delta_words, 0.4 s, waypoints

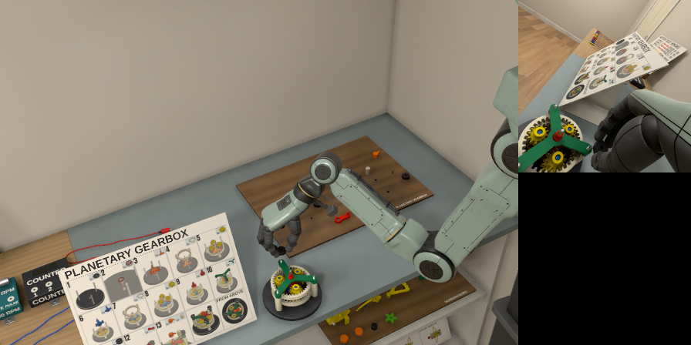R -28 1149 1069, -3 100 -4, -98 -4 -19, 17, tips 19 37 149, 31 72 151, 8 73 150, -13 52 67. Base. Camera 1271, -5 64 77, 100 8 0

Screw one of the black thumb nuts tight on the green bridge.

R left 2 down 4 near 13 tipnear 1 close 15t501509498i500496499m500494498r500500500 B500500500
